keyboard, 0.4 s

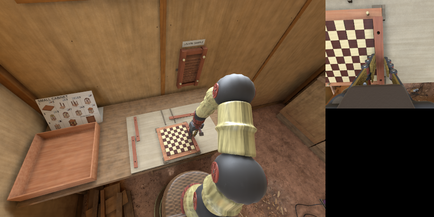R 241 903 461, 0 100 0, 97 0 25, 26. Base. Camera 970, 0 77 63, 100 0 0

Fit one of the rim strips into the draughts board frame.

> f5 s1 x8
